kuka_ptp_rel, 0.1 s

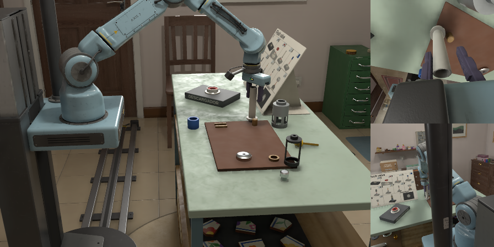R joints -19 51 -23 82 6 60 -60, 658 64 112, 0 0 -100, 55 -83 0, 44. Torso joints 537. Base. Camera 328 -1369 612, 6 92 -39, 100 -7 -1

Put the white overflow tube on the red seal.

GRIP(16.6)
